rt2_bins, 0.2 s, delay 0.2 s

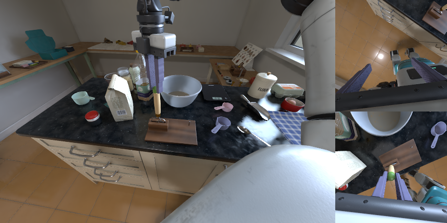R 470 -200 1141, 0 0 -100, -96 -29 0, 25. L 250 174 1312, 0 0 -100, 0 -100 0, 128. Base. Head -32 42. Camera 141 -44 1349, 63 -39 -67, -53 -85 0

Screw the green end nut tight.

0 128 128 128 128 128 87 167 128 128 128 128 128 128 0 128 128 128 128 128
